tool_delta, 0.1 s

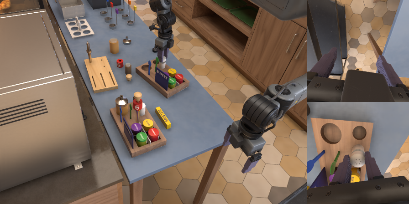R 87 758 1073, 0 100 0, 58 0 82, 33. L 299 672 440, 0 100 0, -38 0 92, 94. Base. Camera 851, 4 71 70, 100 -5 0

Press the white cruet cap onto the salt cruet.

R500500508500500500467 L500500500 B500500500
